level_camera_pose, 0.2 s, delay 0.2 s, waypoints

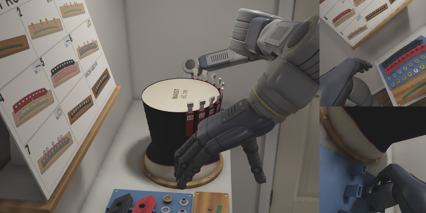R -1 712 1211, -29 94 18, -46 2 -89, 4, tips 15 33 124, 16 60 125, 6 44 71, -10 40 62, -21 40 56. L 80 365 462, 0 100 0, 99 0 -14, 96, tips 15 12 123, 21 -106 124, 4 -106 125, -13 -107 122, -28 -104 102. Base. Camera 728, -2 46 89, 100 5 0
R500678553471594518454502411004t500500500i500500500m500500500r500500500l500500500 L520591365500600500599500486096t500500500i500500500m500500500r500500500l500500500 B500500500

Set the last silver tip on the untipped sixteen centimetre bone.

R504670554471594517454502411000t501508497i501493497m500500497r500500497l501501499 B501500500
